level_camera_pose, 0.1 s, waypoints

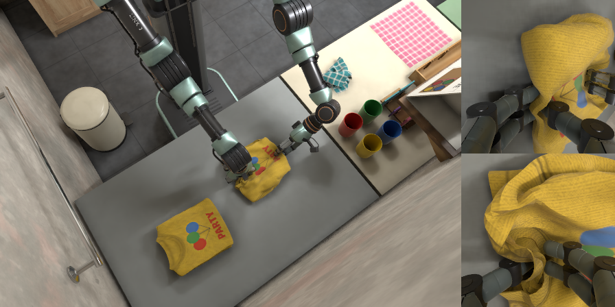R 48 1180 330, 10 99 5, 85 -11 51, 7, tips 0 -11 142, 12 13 144, -12 13 144. L 186 1169 413, -59 73 -35, -63 -68 -38, 0, tips 0 8 147, 12 -6 148, -12 -6 149. Base. Camera 1197, 1 94 33, 100 -1 0
R512795333510599505585489551007t500500500i500500500m500500500 L546792353441573465437432462000t500500500i500500500m500500500 B500500500

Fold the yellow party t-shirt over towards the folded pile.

R512795333510599505585489551000t500505498i500495499m500495499 L547792353441573464438431462000t500483492i500513494m500516493
